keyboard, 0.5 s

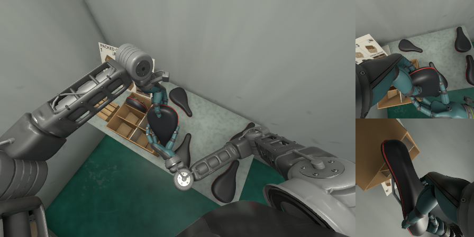R -61 547 179, 10 -7 99, -97 21 11, 96, tips 16 -15 122, 22 108 123, 5 108 125, -12 105 122. L -66 475 224, 5 79 -61, -21 -59 -78, 29, tips 15 -22 124, 24 -66 126, 6 -66 125, -10 -40 64. Base. Head -30 68. Camera 896, 0 93 38, 100 0 0

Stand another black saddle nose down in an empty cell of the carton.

R> a1 r2 s7 thumb 5 -34 -3 index 2 34 -7 middle 0 16 -3 ring -1 15 -4 L> x15 thumb 1 -3 -2 index 0 2 -1 middle 0 1 0 ring 0 0 -4
